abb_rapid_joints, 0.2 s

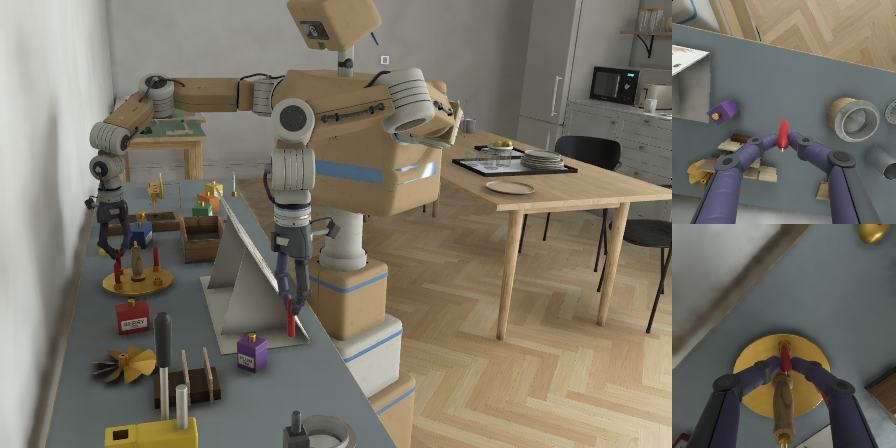R joints 95 40 -125 73 -62 12 -73, 435 -410 72, -3 -1 -100, -96 -29 3, 7, tips 0 -10 145, 0 13 146. L joints 110 26 -123 66 -75 25 23, 488 329 203, -1 0 -100, 26 97 0, 7, tips 0 11 146, 0 -12 146. Torso joints 531. Base. Camera 1120 1021 653, -69 -65 -31, -69 72 3
T_ROB_R: MoveAbsJ [95.5,40.4,-124.5,72.9,-62.2,12.3,-72.6], vmax, fine, tool0;
T_ROB_R: g_MoveTo 6.8;
T_ROB_R: Set_thumb [0.0,-10.1,145.4];
T_ROB_R: Set_index [0.0,13.3,145.8];
T_ROB_L: MoveAbsJ [110.0,26.0,-122.8,65.9,-74.8,25.5,23.3], vmax, fine, tool0;
T_ROB_L: g_MoveTo 6.6;
T_ROB_L: Set_thumb [0.0,10.9,145.7];
T_ROB_L: Set_index [0.0,-12.2,146.2];
Set_torso [531.3];
Set_base [0.0,0.0,0.0];

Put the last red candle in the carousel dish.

T_ROB_R: MoveAbsJ [94.8,40.2,-124.6,72.0,-61.6,12.4,-72.9], vmax, fine, tool0;
T_ROB_R: g_MoveTo 0.0;
T_ROB_R: Set_thumb [0.0,5.3,137.8];
T_ROB_R: Set_index [0.0,-10.3,134.2];
T_ROB_L: MoveAbsJ [109.9,26.0,-122.9,65.8,-74.8,25.5,23.3], vmax, fine, tool0;
T_ROB_L: g_MoveTo 0.0;
T_ROB_L: Set_thumb [0.0,-4.3,138.6];
T_ROB_L: Set_index [0.0,13.5,132.4];
Set_base [0.1,0.0,0.0];
